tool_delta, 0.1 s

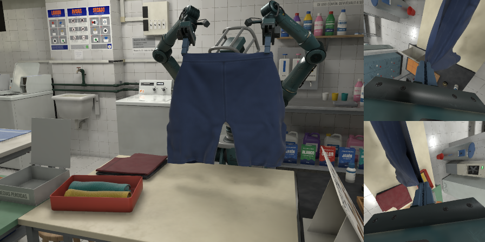R 10 8 1376, -17 81 -56, -25 -59 -77, 2. L 332 12 1271, -18 81 -56, 23 58 78, 4. Base. Camera 1397, 0 22 98, 100 2 0

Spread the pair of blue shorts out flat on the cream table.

R500500499500500500499 L500500499500500500496 B500500500
